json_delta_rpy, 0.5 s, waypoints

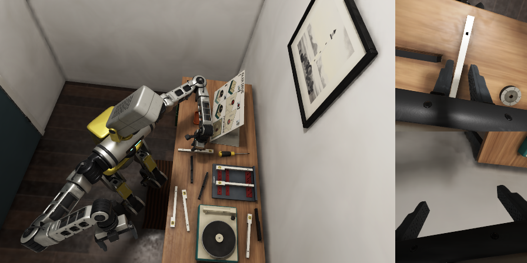R 357 -343 315, 40 -15 -91, 53 85 9, 110. L 271 289 65, -21 -15 -97, -58 82 0, 25. Base. Camera 581 -343 1404, -23 47 -85, 80 59 11

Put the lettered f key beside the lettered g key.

{"right": {"position": {"x": 0.0, "y": -0.1, "z": -0.1}}, "left": {"position": {"x": 0.6, "y": 1.2, "z": -42.0}, "rotation": {"roll": 0.0, "pitch": 0.0, "yaw": 0.2}}}
